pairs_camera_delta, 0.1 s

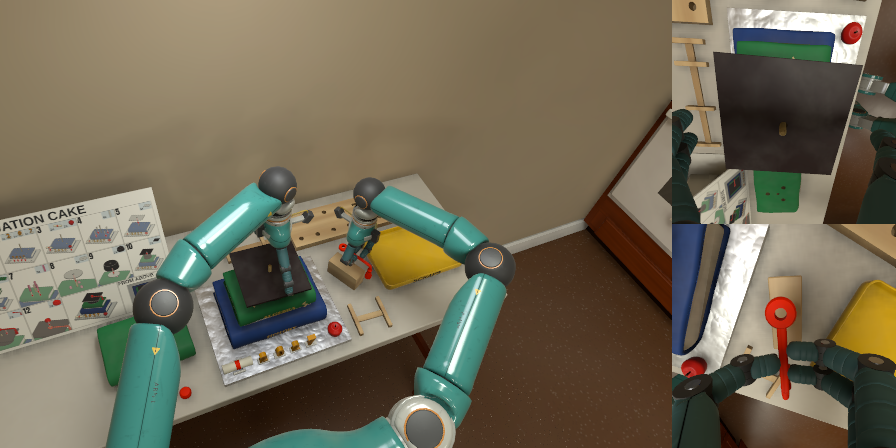R 51 86 1281, -10 64 76, 61 -57 56, 5, tips 0 -12 129, 12 10 130, -12 10 130. L -137 79 1127, -11 65 75, 41 72 -56, 126, tips 0 89 137, 12 -88 138, -12 -88 138. Base. Camera 1133, 11 -64 -76

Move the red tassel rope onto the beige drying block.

R: position x=+0 y=+3 z=+4 rotation rx=+0.0 ry=+0.0 rz=+0.0 grip=-4 thumb thumb_x=+0 thumb_y=+1 thumb_z=+0 index index_x=+0 index_y=-1 index_z=+0 middle middle_x=+0 middle_y=-2 middle_z=-1 | L: position x=+0 y=+0 z=+0 thumb thumb_x=+0 thumb_y=+0 thumb_z=+0 index index_x=+0 index_y=+0 index_z=+0 middle middle_x=+0 middle_y=+0 middle_z=+0
